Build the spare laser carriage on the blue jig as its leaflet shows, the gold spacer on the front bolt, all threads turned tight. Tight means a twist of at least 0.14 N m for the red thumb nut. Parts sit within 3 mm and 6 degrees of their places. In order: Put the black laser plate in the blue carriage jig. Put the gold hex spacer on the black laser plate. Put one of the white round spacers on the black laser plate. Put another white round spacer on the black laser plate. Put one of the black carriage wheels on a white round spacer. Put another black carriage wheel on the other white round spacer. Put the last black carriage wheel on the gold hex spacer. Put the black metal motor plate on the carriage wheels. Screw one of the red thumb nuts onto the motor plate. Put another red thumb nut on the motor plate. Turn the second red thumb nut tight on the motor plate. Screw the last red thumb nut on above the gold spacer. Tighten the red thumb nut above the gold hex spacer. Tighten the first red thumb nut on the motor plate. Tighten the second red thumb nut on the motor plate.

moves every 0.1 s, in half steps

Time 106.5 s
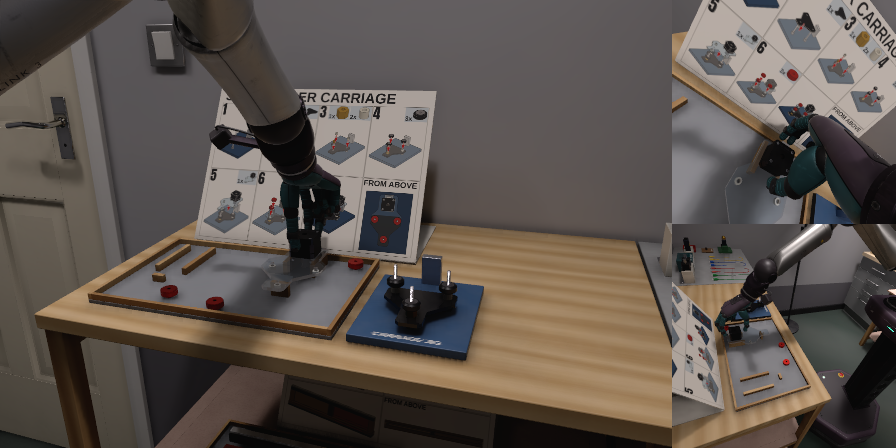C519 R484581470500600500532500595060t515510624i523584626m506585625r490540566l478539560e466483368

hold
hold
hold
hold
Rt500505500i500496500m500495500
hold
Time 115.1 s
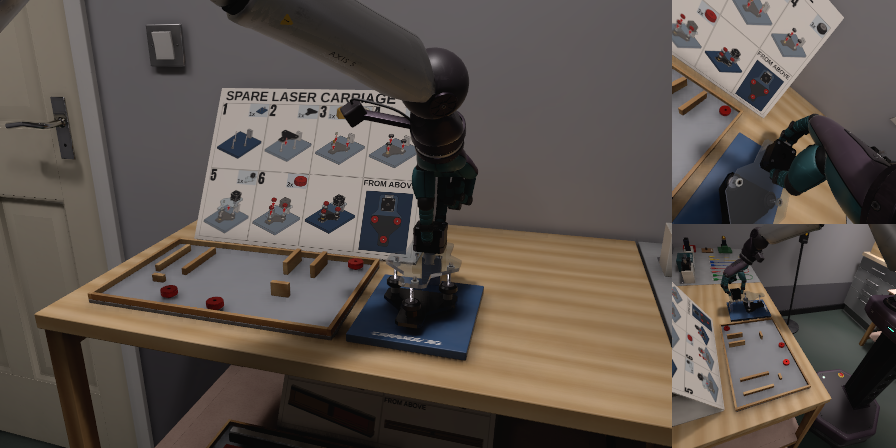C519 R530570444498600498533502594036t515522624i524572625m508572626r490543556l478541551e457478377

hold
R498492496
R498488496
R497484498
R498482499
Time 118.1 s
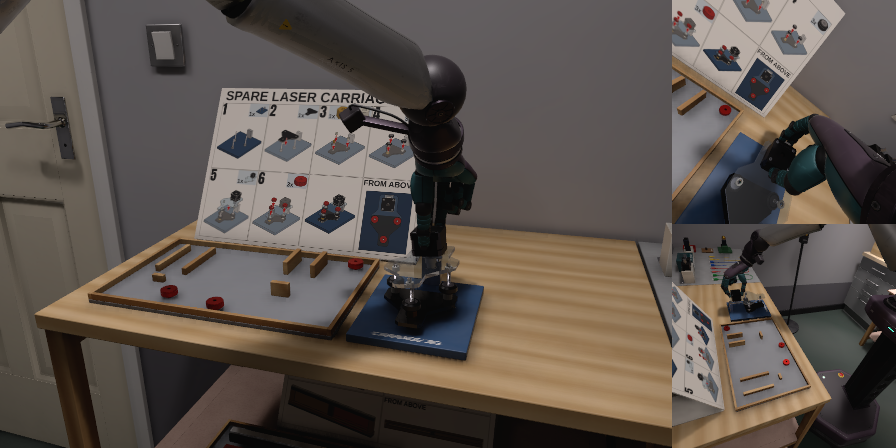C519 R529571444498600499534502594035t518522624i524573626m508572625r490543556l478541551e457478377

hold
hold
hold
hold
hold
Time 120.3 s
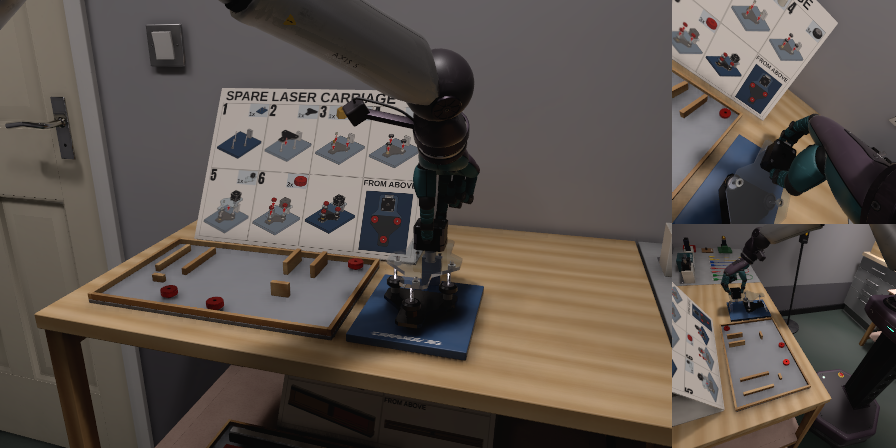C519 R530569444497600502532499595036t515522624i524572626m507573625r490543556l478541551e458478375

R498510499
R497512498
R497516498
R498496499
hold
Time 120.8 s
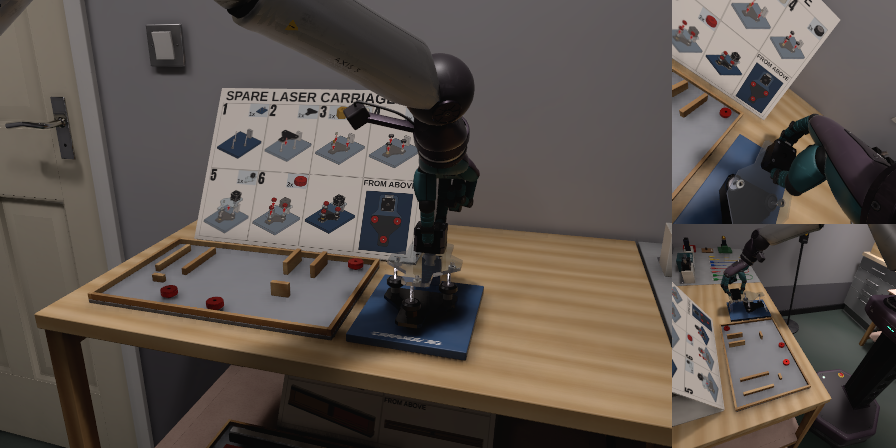C519 R530570444497600502532500595035t514522624i524573626m507573626r490543556l478541551e458479375

Rt505540484i497476492m498478492
hold
hold
hold
R497494498
R497492498
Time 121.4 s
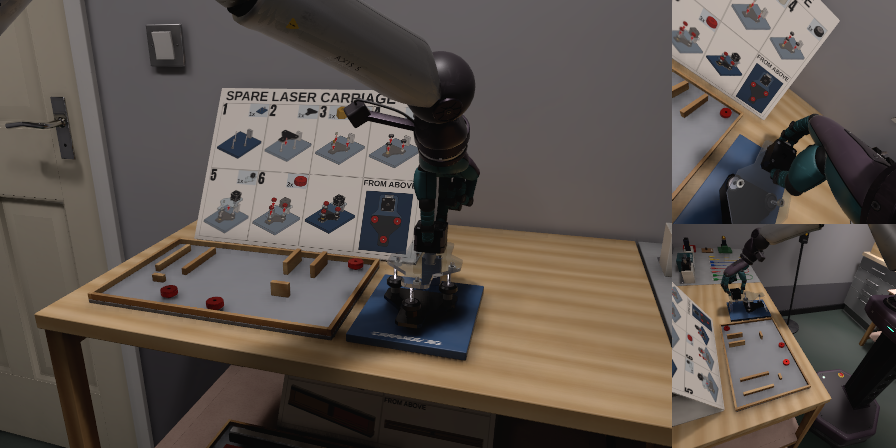C519 R530570444496600502532500595036t514522624i524572626m506573626r490543556l478541551e458478375

R497486498
R497484498
R498480499
hold
hold
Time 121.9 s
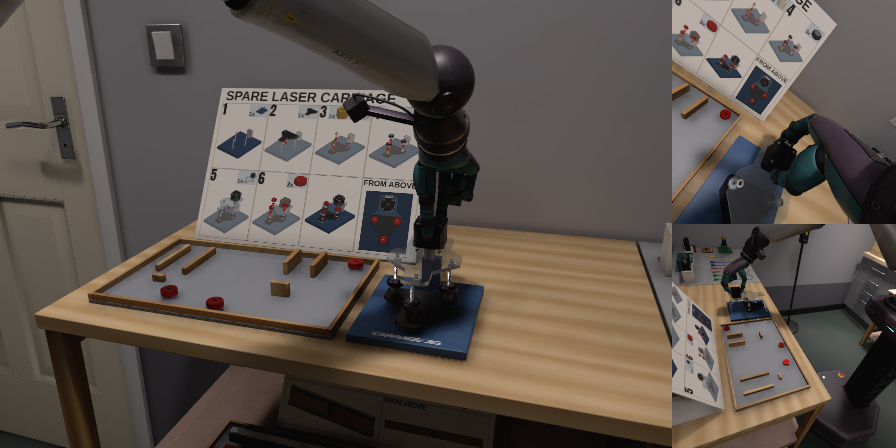C519 R530568444496600502532499595036t514522624i524572625m506573626r490543556l478541551e458477375

hold
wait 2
R497498498503502499500
R497500498503504499500
R497502498
R497504498502506501500
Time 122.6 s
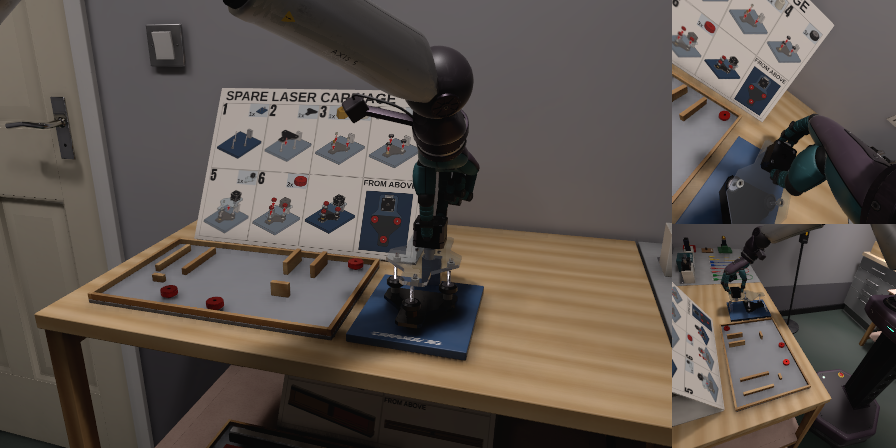C519 R529568444497600503533498594036t514522624i524572625m506573626r490543556l478541551e458477374

R498506499
R499510497t506541484
R499510497
R497512498
R497510498
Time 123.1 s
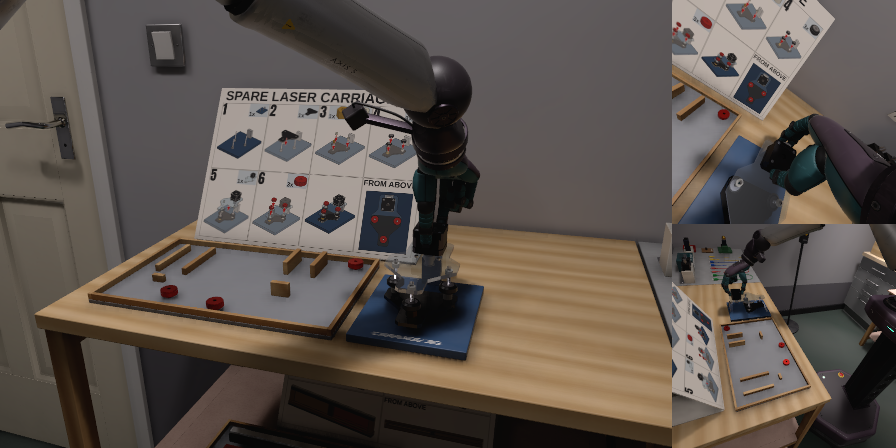C519 R530570444496600504535498594036t515521624i524572625m506572626r490543556l478541551e458478374

R497510498
R498510499
R498512499
R498510499
R498508499
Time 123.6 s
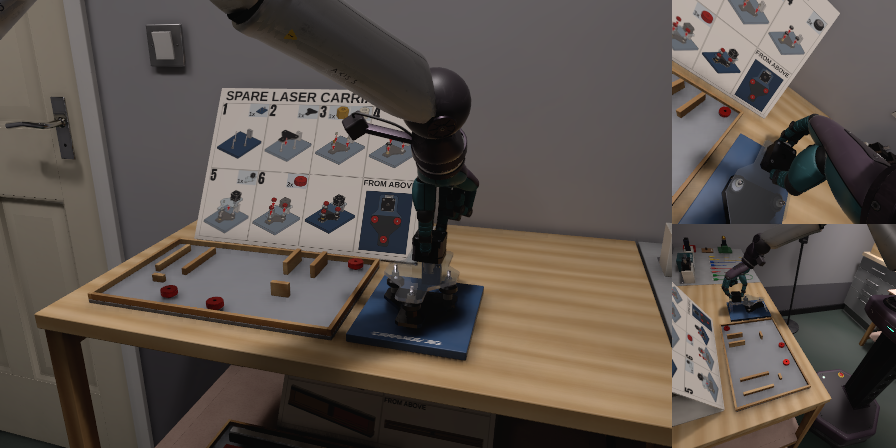C519 R529573444496600504535498594036t515521624i524572625m506572626r490543556l478541551e459479374

hold
hold
R497498498
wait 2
Rt505540485i497478493m499481493
R498500499t502520495i499489497m500490497
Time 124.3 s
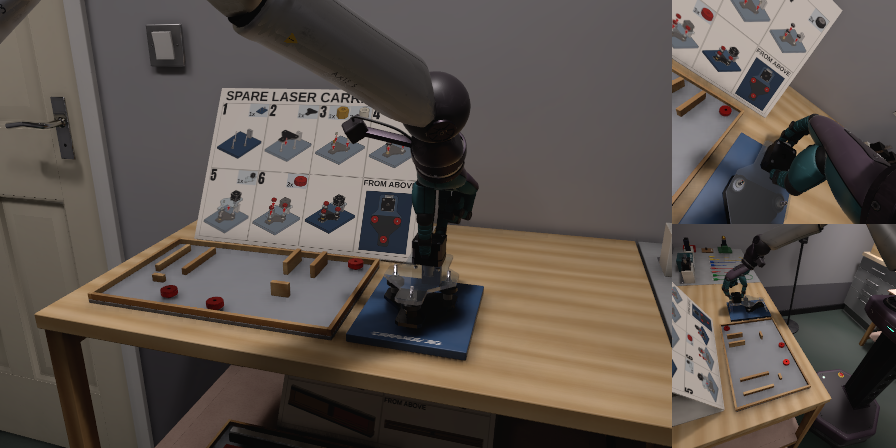C519 R529574444496600503535498594036t515521624i523572625m506572626r490543556l478541551e459479375

Rt500499500i501500500m501500500
Rt500498500i501502500m500502500
Rt500496500i500504500m500504500
Rt500489500i499511500m499511500r500498502l500499501
Rt500489500i499511500r500499504l500499503
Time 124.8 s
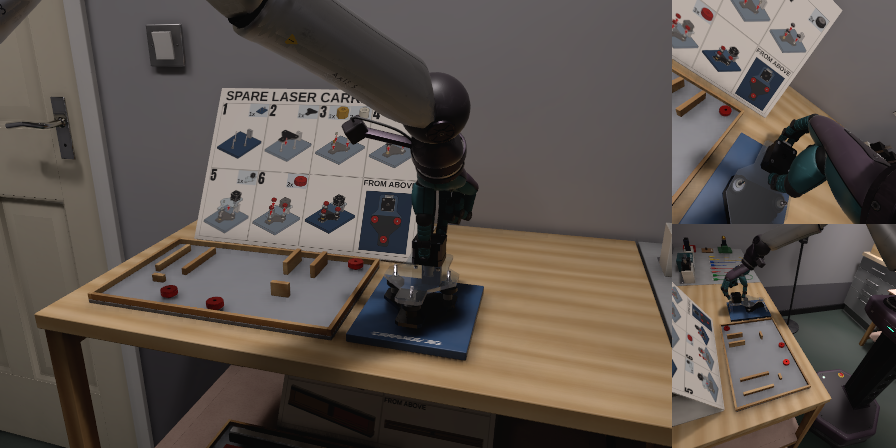C519 R529574444496600504535498594054t515512624i524581626m506581626r490542557l478541552e460479375

Rt500494500i500505500m500505500r500497505l501497504
Rt501500500r500499506l501499505
R498486499t500502500
R498468499r500501503l500500502
R498456499r500500502l500500502
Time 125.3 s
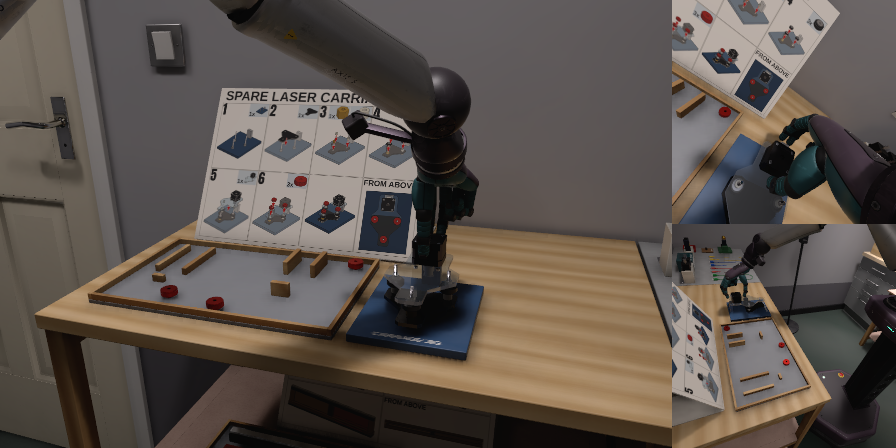C519 R529572444496600504535498594058t515510624i524583625m506583626r490541564l478539557e459479374

R498454496r500500502
R497466498r500500502l501500502
R498478499
hold
hold
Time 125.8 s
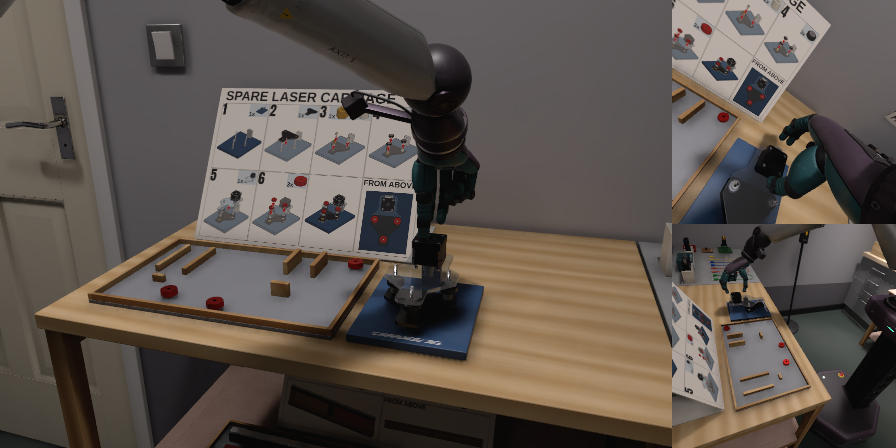C519 R529567444496600504535498594058t515510624i524583625m506583626r490540566l479539560e457476374

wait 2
Ri499501500m500498499
Rt500494501i498507501m499488496
Rt500486500i495516500m499467476
Rt500481499i494517499m500464458
Rt500484498i494514497m499478458
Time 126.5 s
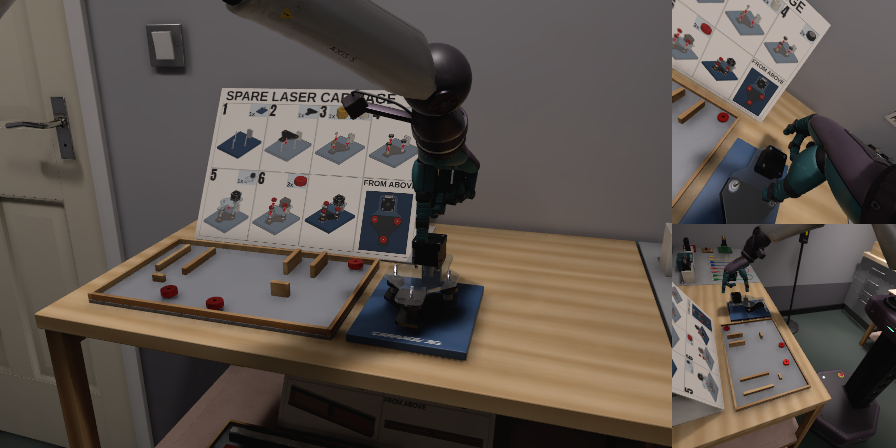C519 R529567444496600504535498594063t515497625i520599626m505550600r490540566l479539560e457476374

Rm500495477
Ri498503499m501498493
Rm501499497
hold
R489496498501500498500t500509501i499488502
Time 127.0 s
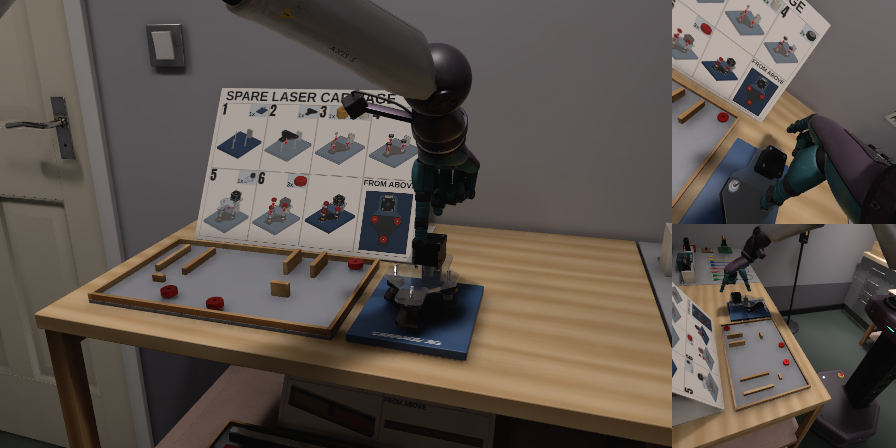C519 R529567444496600504535498594071t515488623i515605624m506543575r490540566l479539560e457476374

R468488497503500495500t500511502
R437480500508502491500t500514501i500487501
R400476501513502485500t500511500i500489500
R371478501517504482500t500509500i500490500
R355484500517506482500t500510500i500490500e462422421
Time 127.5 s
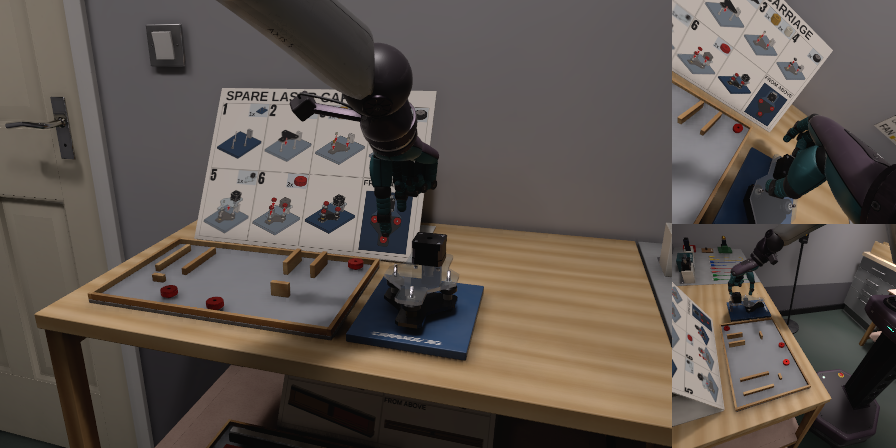C519 R514564445504599512536488592041t515507625i515584626m507543575r490540566l479539560e451465368

R356490498513506487500t500510500i500489500e482444413
R376498497510504492500t500509500i500489500e508470414
R399504496505504496500t500509500i500494500
R417504497503502499500t500499499i500496499
R419502498503502499500t501513497i502483496m500501498r500500498l500500499e574544403
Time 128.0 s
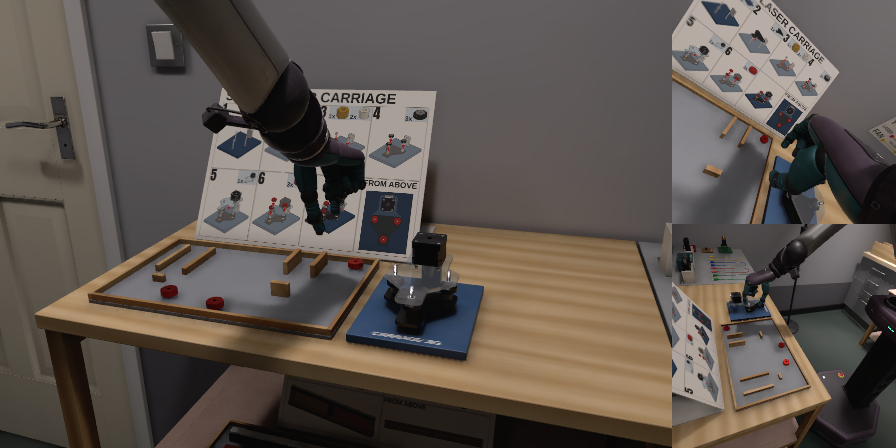C519 R493564445509598517539481590024t515518624i515571625m507543575r490540566l479539560e455460349

R402500501504502501500t500502499i500496499m500501499r500499500l500501500e561544425
R380500505504504501500t501517497i502486497m500500498r500500498l500500499e546538451
R362504507502504504500t500498501i499508502m500500501r500500501l500500501e526526484
R353512508498506506500e510514514
R352522507492504509500e498504542
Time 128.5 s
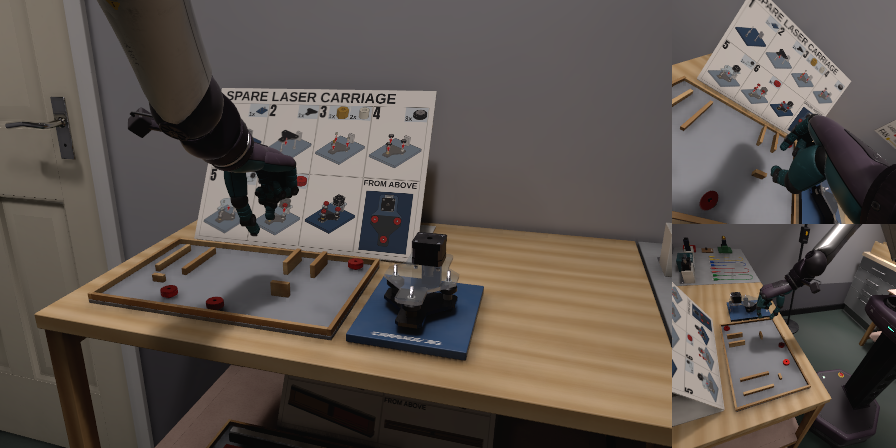C519 R468565446508598517542481589017t515524624i515569625m507544574r490540566l479539560e463467340

R352530507486504510500e487498564
R355540507480504511500e483502581
R362550507479506510500
R380560505479504510500
R403564504481502506500
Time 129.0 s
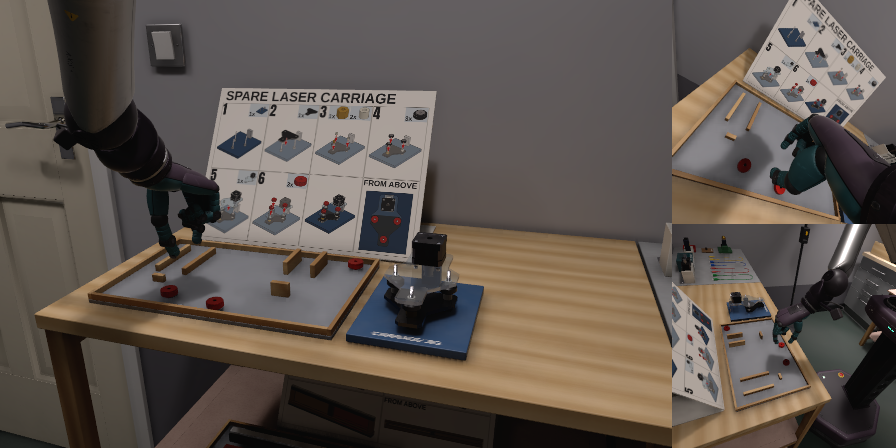C519 R441575447501600505545495589020t515522624i515571625m507544574r490540566l479539560e461468355

R437560500
R465548498492500502500
R487532498
hold
hold
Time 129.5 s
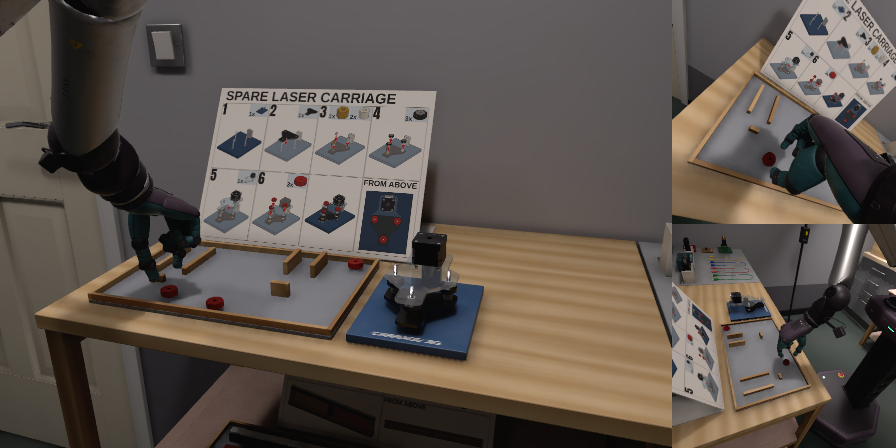C519 R435583447500600500546500589020t515522624i515571625m507544574r490540566l479539560e461473364

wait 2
R498498499
hold
R498506499
R499520502e512524511
R498532503
R498542503
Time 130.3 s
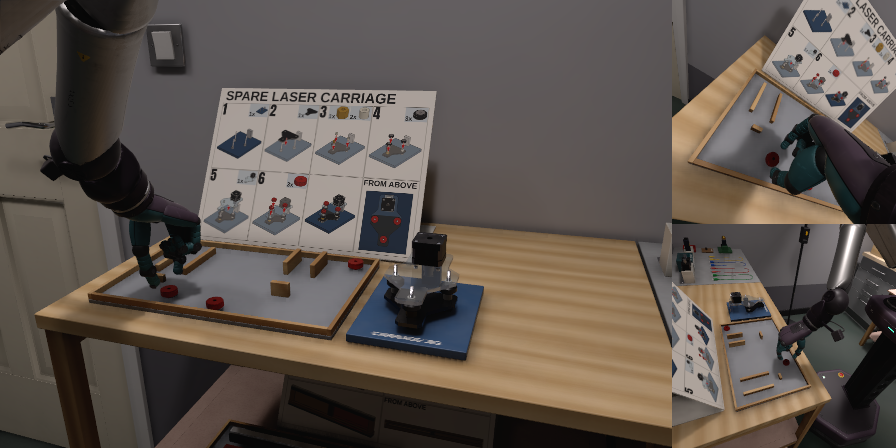C519 R435586448500600500546500589020t515522624i515571625m507544574r490540566l479539560e462476366

R499540502
R498534499
R498522499
hold
hold
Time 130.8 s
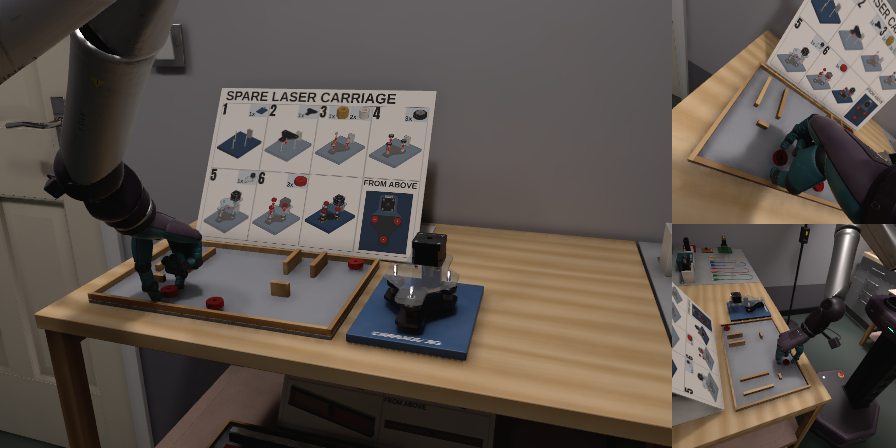C519 R434591448500600500545500589020t515522624i515571625m507544574r490540566l479539560e464481369

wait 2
Rt500505500i500495500
hold
Rt500505500i500494500
Rt499504500i500494500
Rt500503500i501494500
